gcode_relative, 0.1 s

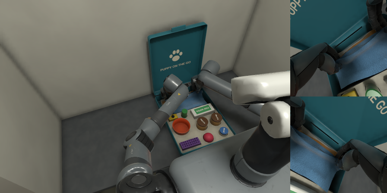R 611 -273 75, -24 1 -97, 97 -3 -24, 2, tips 17 40 122, 25 60 124, 6 58 124, -14 43 56. L 607 -95 70, -23 0 -97, -97 2 23, 3, tips 17 -41 121, 25 -62 125, 6 -59 123, -14 -43 56. Base. Camera -11 202 930, 63 -15 -76, -34 -94 -9

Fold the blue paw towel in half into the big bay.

T1 G91 G1 X0.7 Y-0.1 Z-2.5 A0.0 B0.7 C0.0 S0.0
T2 G91 G1 X0.9 Y0.1 Z-2.4 A0.0 B0.4 C0.0 S0.0
